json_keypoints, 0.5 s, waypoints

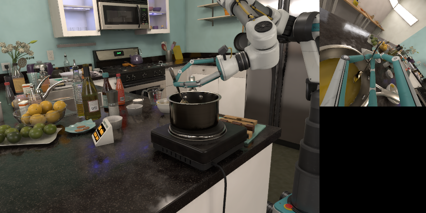R 715 -124 227, 76 -58 -29, -54 -81 23, 0, tips 0 -8 198, 3 2 198, -3 2 199. Base. Camera 1134 529 371, -45 -85 -28, -87 48 -5
{"arm": {"points": [624.5, -53.6, 261.7, 720.7, -115.5, 224.4, 710.0, -131.8, 229.0], "thumb": [0.0, -8.1, 197.7], "index": [3.4, 1.6, 198.4], "middle": [-3.5, 2.0, 198.6]}, "base": [0.0, 0.0, 0.000]}

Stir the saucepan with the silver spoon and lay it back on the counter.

{"arm": {"points": [624.1, -5.3, 273.2, 730.9, -35.7, 218.4, 697.7, -87.2, 216.6], "thumb": [0.0, 15.2, 187.8], "index": [-28.4, -16.5, 180.0], "middle": [28.0, -16.0, 180.2]}, "base": [0.1, -0.1, 0.000]}
